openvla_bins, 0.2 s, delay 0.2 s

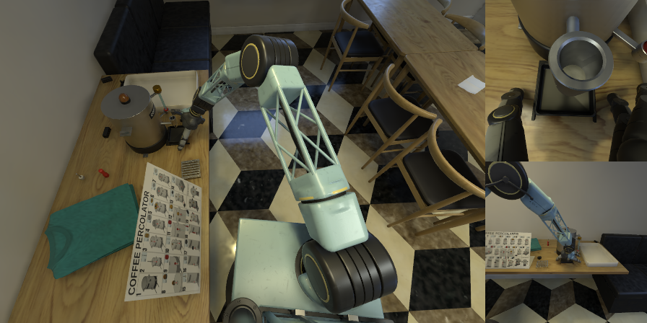R -324 -155 1132, -56 44 70, -8 -87 48, 152, tips 0 -92 176, 30 123 158, 0 90 178, -30 124 158. Base. Camera 925, 0 -51 -86

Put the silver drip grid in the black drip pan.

149 119 115 128 128 128 255 128 131 128 128 128 128 128 125 128 128 128 128 128 128 128
